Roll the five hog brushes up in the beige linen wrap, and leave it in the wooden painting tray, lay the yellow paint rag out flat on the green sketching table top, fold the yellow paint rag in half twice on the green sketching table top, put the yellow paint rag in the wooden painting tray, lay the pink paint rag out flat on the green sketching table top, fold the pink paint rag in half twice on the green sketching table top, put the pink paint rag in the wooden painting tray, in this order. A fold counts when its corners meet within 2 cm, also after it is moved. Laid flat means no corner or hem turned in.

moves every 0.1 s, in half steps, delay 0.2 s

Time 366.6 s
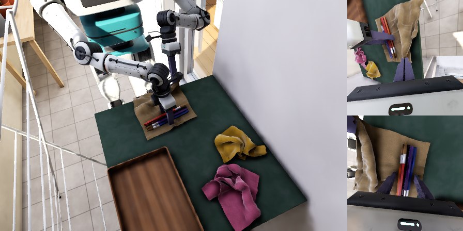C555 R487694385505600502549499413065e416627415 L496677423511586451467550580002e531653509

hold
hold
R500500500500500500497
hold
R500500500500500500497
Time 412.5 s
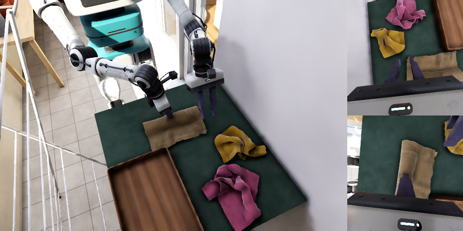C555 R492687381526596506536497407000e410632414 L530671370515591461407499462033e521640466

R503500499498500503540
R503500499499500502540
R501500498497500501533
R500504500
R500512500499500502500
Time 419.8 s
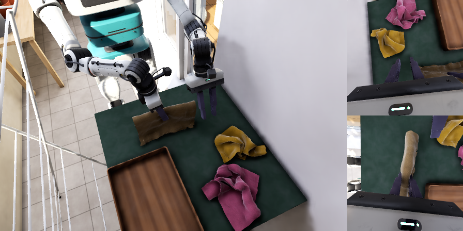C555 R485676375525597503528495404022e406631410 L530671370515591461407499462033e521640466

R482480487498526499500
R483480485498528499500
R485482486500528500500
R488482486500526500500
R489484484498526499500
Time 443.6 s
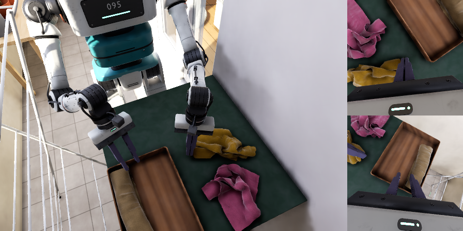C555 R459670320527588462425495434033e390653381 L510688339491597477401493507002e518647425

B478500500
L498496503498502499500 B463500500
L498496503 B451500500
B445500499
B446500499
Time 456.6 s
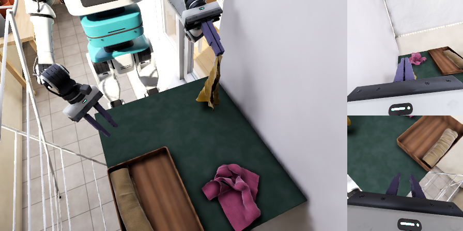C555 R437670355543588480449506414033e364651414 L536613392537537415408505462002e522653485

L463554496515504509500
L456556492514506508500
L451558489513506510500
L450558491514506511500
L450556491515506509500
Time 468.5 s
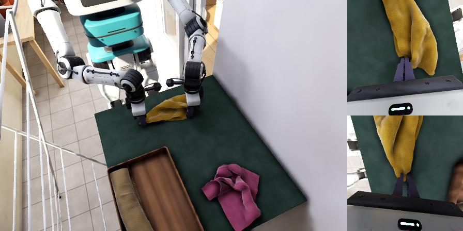C555 R461695379499600502520502402009e395640411 L513695390499600502491498600003e521636462

R498506499500500500497
hold
hold
R497506498502500501504
hold
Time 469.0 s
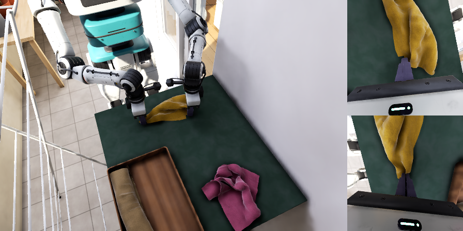C555 R461695380499600502520502402002e395641411 L513695390499600502491498600000e521636463

R498506499
hold
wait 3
L500504500493500496500
L500502500485500494500
L499502497489502496500
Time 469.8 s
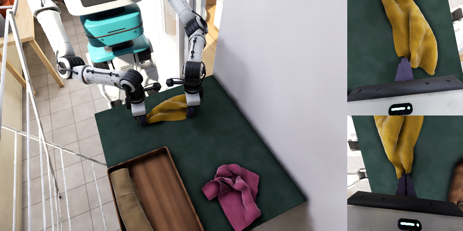C555 R461695380499600503520503402002e395640411 L513695390499600502491498600000e521636463

L501502494
L501504487500504500500
L502504480500504500500
L502502478498504499500
L504502474498506499500
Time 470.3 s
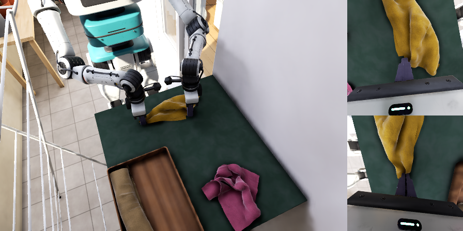C555 R461695380499600503520503402002e395640411 L513695389502600495493505600000e523638465

L505504473
L504502474498504499500
L503502476498506499500
L503504479
L503504483498504499500
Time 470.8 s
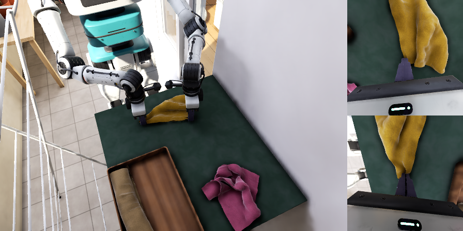C555 R461695380499600503520503402002e395640411 L514695382502600494497506600000e520635460

L502504489499504497500
L501504494
L502502497
L501492498
L501482498500500500511
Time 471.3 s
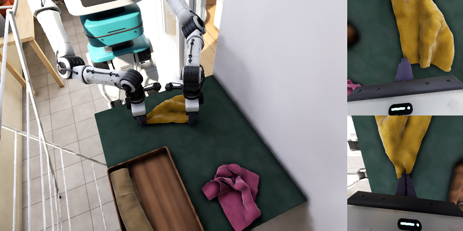C555 R461695380499600503520503402002e395640411 L514695379503600494501506600000e518633457

L501478498497500501500
L500482500497500501523
L499486502498500499500
L500486500497500498534
L500490500
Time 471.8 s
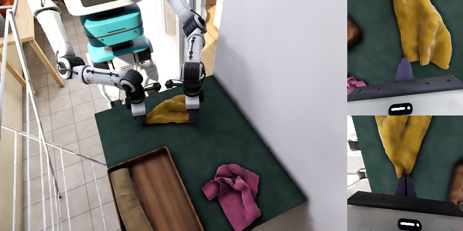C555 R461695380499600503520503402002e395640411 L514691379503600493501507600000e519632458

L502494501498500499500
L500496500
hold
hold
hold
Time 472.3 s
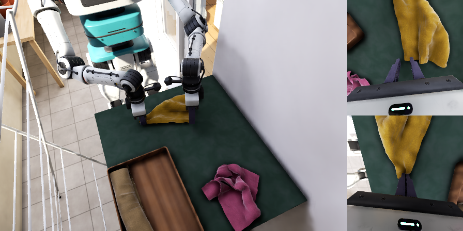C555 R461695380499600503520503402002e395640411 L514688379504599491501509600034e521632459

hold
hold
L499502497
hold
L501500498
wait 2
L500508500503502502500
L498516499505504503500
L497522498508504502500
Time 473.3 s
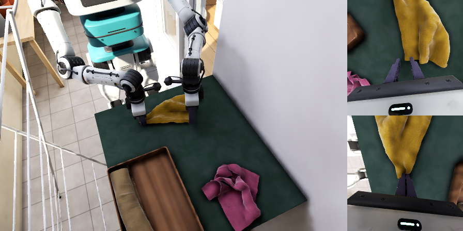C555 R461695380499600503520503402002e395640411 L514688379504599491501509600034e520632459

L498524499508502502500
L498522499508504502500
L499520497508504502500
L498516499505504503500
L499512502505502503496
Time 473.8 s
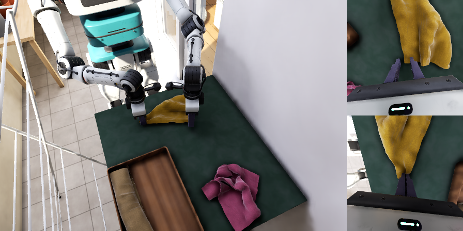C555 R461695380499600503520503402002e395640411 L514693379501600497504503600034e517631455

hold
L501508503503500499494
L500508504
L500508507500500500494
L501508510500500500493
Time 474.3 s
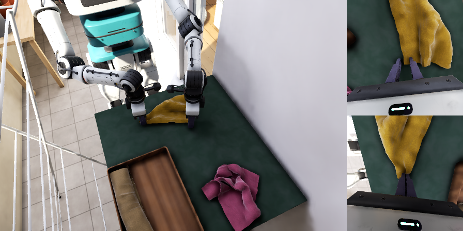C555 R461695380499600503520503402002e395640411 L513695379499600502506498600028e514629452

L501508510500500500495
L502508508
L502508508502500501494
L502508508
hold
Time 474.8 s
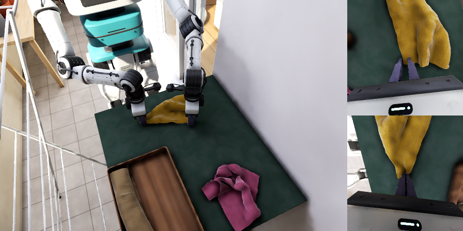C555 R461695380499600503520503402002e395640411 L513695380500600501506499600017e516630454

hold
L501508505500500500496
hold
L501508503502500501497
hold
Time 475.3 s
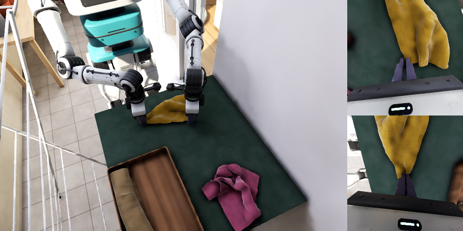C555 R461695380499600503520503402002e395640411 L513695381499600501507499600008e516630455

hold
hold
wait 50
R499500497496500500500 L500500500497498498500
R500492496494500499500 L501492498495496497500
R500484496492502498500 L501484498494494499500
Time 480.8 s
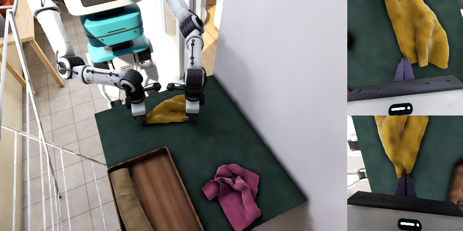C555 R461695380499600503520503402002e395640411 L514695381499600502507498600001e516630455

R503478495490500497500 L501478498492494498500
R505474491487498495500 L504474498487492495500
R505470487482498492500 L504468498482490494500
R505466484477500491500 L505464499480488495500
R506462482477500491500 L507462500480488495500
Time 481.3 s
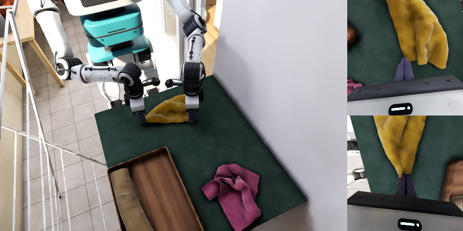C555 R461690378502600494520493402002e393641410 L514690380503600494501506600000e520632458

R506464482477498491500 L507466500480488495500
R505470484479498492500 L507472500482488494500
R503484490489500496500 L504484500490492497500
R502496497497500498500
L501502498500500500500
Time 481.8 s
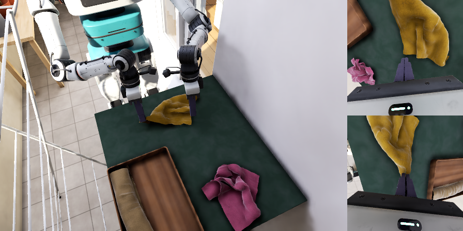C555 R463681374511596473520471406002e387643409 L516681380510597476491525596000e526636467

hold
L498502499500502500514
L495508497506504501500
L490514494510504503528
L487518490512506503500
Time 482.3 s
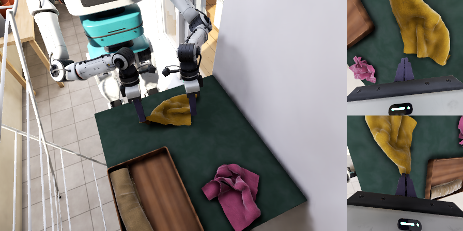C555 R463680373512595472519470407002e387643409 L516680380510596475491526596000e526636467

L487518490512506503534
L488520493511506504500
L492524498511506504500
L495528501514506504500
L495530504516506505500
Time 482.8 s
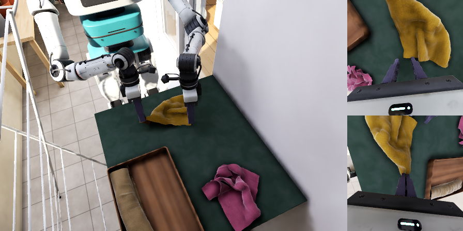C555 R463680373512595472519470407002e387643409 L513685378506599485495515599042e521634461

L497530505516508507500
L500528504515506506500
L501522503510504503500
L500516500
L500510500
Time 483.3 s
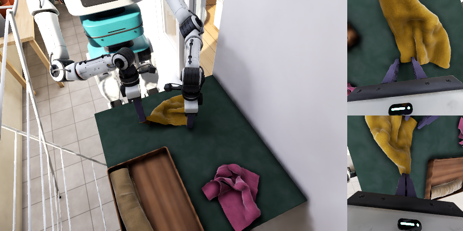C555 R463680373512595472519470407002e387643409 L512693379500600500501500600042e516630454

L500506500
hold
L500506500500500500496
hold
hold
hold
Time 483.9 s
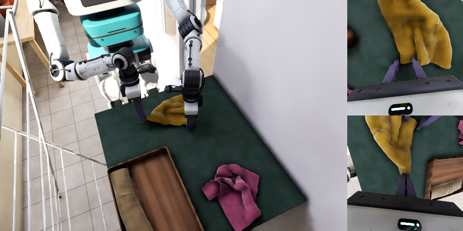C555 R463680373512595472519470407002e387643409 L512695379500600501502499600042e514630453

L500506500498498499495
L501506503
R500500500 L500506504498500499495
L500506507
L500506507500500500496
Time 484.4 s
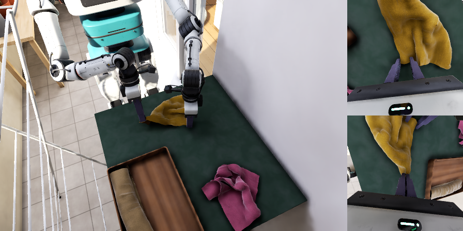C555 R463680373512595472519470407002e387643409 L512695379500600501501499600029e515630453

L501506510
L501506510500500500496
L501506510
L501506510500498500496
hold
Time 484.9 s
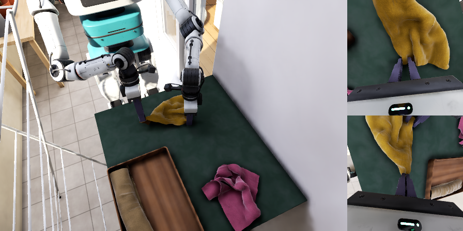C555 R463680373512595472519470407002e387643409 L512695381500600500502500600020e516632455

L500506507
hold
L501506505502500501496
hold
hold
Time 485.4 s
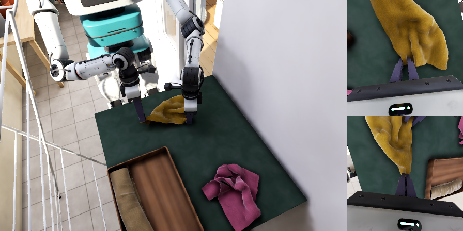C555 R463680373512595472519470407002e387643409 L512695382500600500501500600013e517633457

hold
L502506504500500500496
hold
hold
hold
L501506503501500498497
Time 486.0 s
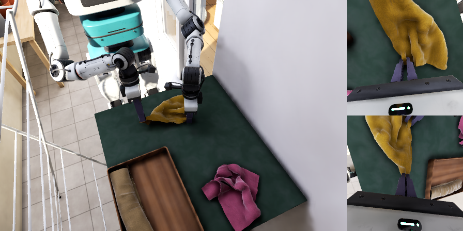C555 R463680373512595472519470407002e387643409 L512695382499600500501500600011e517633457

L501506503501500498497
L501506503500498500497
L501506503500498500497
L501506503500500500497
L501506503500500500497
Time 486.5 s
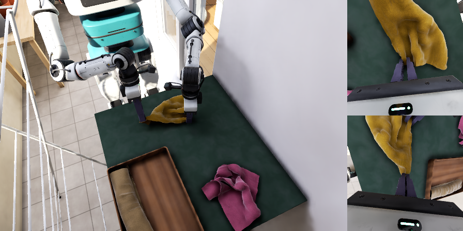C555 R463680373512595472519470407002e387643409 L512695382500600500501500600011e517633457

L501506503500500500497
L501506503500500500497
L501506503502500501497
L501506503502500501497
L502506501500500500497
L502502501498498499504
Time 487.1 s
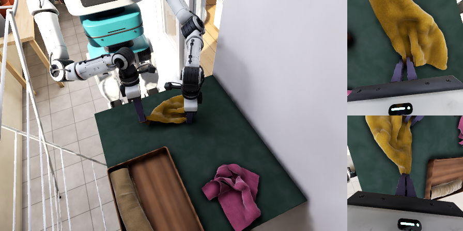C555 R463680373512595472519470407002e387643409 L512695382499600501501499600011e517633457

L502496501497498498500
L502488501497498498500
L503480499497498498500
R501498498497498501500 L502474497490494497500
R502496497494498499500 L503470495481490493500
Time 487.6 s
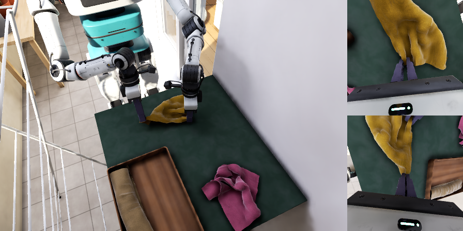C555 R463680373512595472519470407002e387643409 L512693383501600498500502600011e518633458

R502492492492498498500 L507466497476490493500
R503488490490496497500 L509458496475488492500
R505484487490496497500 L509456496475488492500
R505484487492498498500 L509456496475488492500
R506480485489498498500 L509456496475490495500
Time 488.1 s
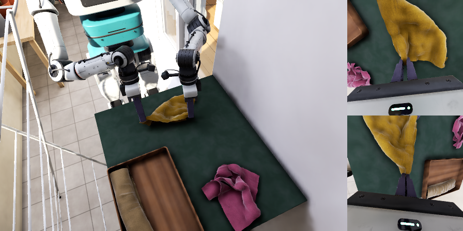C555 R464678371514593466521463409002e386643409 L513683381509597479492522597011e524636465

R508474482484496495500 L510458494475490495500
R508468479482496494500 L511458493475492495500
R509466477482496494500 L512458491477492496500
R511466478481496496500 L512462491477492496500
R510468480481496496500 L510468492475492495500
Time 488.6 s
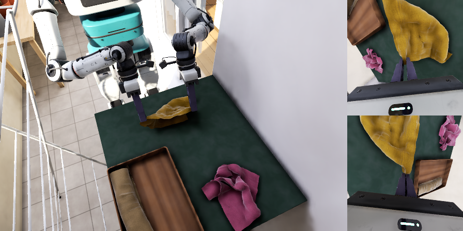C555 R466671367519587455522451415002e385641407 L516671380517589458485545588011e529639473

R506476485486498496500 L508478495481494496500
L504490498492498498500
R501498498 L501498498
hold
R500500500
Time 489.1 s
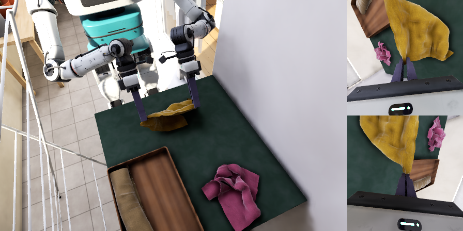C555 R467665363522581446522442422002e384640406 L518665378522581446482558579011e532640478

L500500500
Re504512509
Re511524521
Re513526524
hold
hold
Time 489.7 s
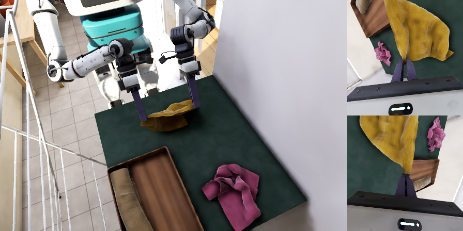C555 R467665363522581446522442422002e385642408 L518665378522581446483558580011e532640478

hold
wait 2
Le487514499
Le473526498
hold
hold
